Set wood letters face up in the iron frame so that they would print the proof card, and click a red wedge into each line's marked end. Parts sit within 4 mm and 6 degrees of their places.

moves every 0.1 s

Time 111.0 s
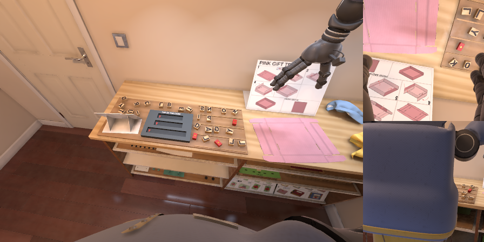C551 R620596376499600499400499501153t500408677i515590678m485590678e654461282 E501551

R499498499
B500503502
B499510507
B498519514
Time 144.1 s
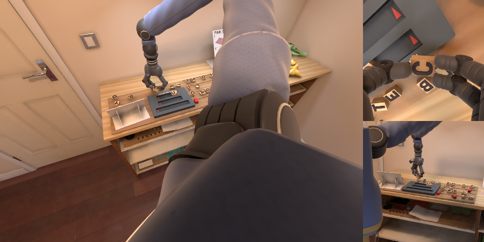C551 R460656446499600500408499540028t500473659i515523660m485523660e546510415 E441551

R538499495500548500500
R537500494500546500500
R534501494500542500500
R525506496499532499500
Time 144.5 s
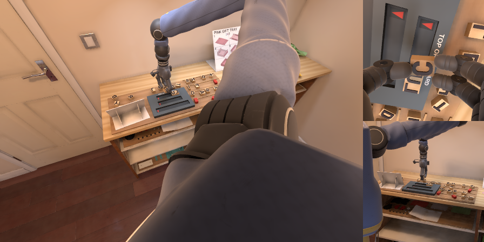C551 R474657444499600500451499587028t500473659i515523660m485523660e567523413 E441551

R515511497499520499500
R507514498500510499500
R503513499
R501508499
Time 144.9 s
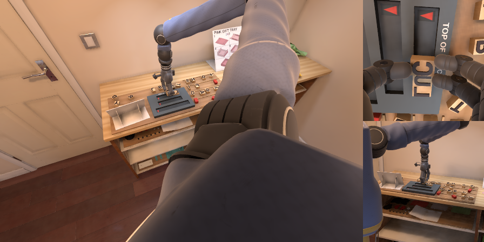C551 R477664444500600500464500593028t500473659i515523660m485523660e569526413 E441551

R501504498
hold
hold
R500498499
hold
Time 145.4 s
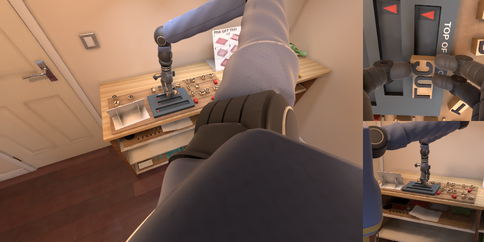C551 R477664444500600500463500593028t500473659i515523660m485523660e569527414 E441551

hold
hold
R501498500
R502498501
R503499502
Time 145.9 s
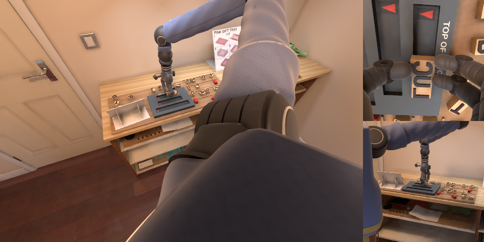C551 R478664444500600500463500593028t500473659i515523660m485523660e569527414 E441551

R504500501500499500500
R503501500
R502502499
R501502498
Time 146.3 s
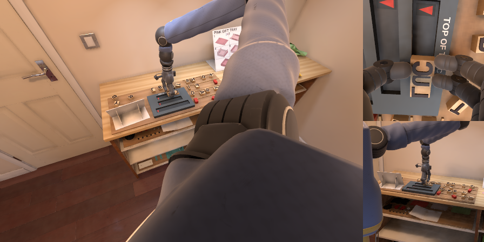C551 R479666445500600500462500593028t500473659i515523660m485523660e569527413 E441551

R500503498
R501503499
R502503499
hold
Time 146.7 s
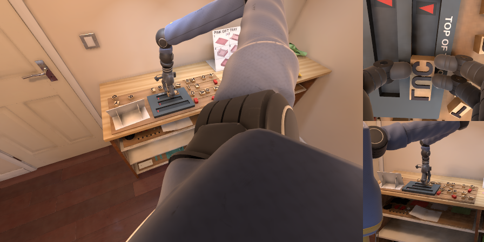C551 R479668445500600500462500593028t500473659i515523660m485523660e569528414 E441551

R501500499
hold
hold
hold
Rt500502499i500499500m500499500
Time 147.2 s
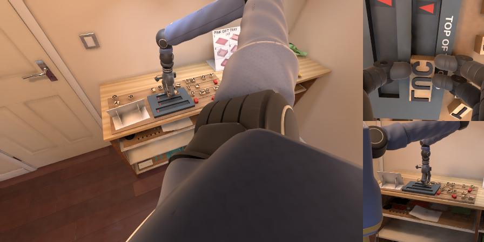C551 R479668445500600500462500593028t500473658i515523660m485523660e569528414 E441551

Rt500500501i500499500m500499500
Rt500498500i500502500m500502500
Rt500497500i500503500m500503500
Rt500495500i500505500m500505500
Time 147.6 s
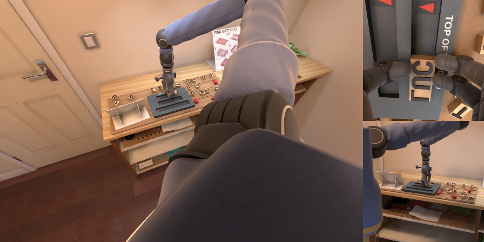C551 R479668445500600500462500593031t500471659i515525660m485525660e569528414 E441551

R500498498t500497500i500504500m500505500
Rt500499500i500503500
Ri500502500
hold
hold
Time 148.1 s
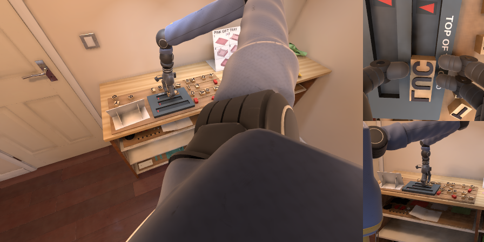C551 R479668445500600500462500593039t500469659i515529660m485530660e569528414 E441551

hold
R501497498
R501493499
R501487499
R506480503500502500500
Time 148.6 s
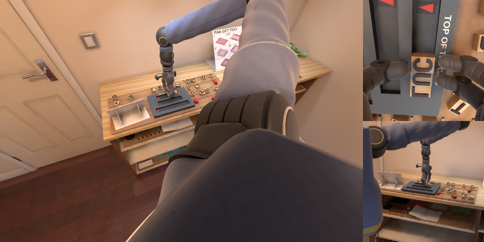C551 R479666445500600500462500593039t500469659i515530660m485530660e570528413 E441551

R516474510500504500500e522514494
R526477517500506499500e533534492
R534487522500507499500e533545491
R538497525500508499500
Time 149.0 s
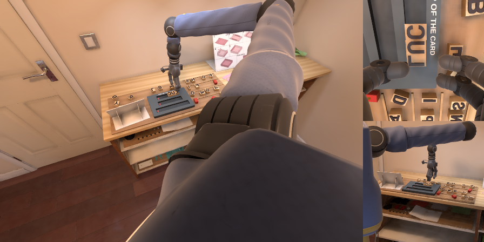C551 R490658454499600500471500596039t500469659i515530660m485530660e584543410 E441551

R530499520500507499500
R518498511
R510497505501502498500
R509498504501502498500
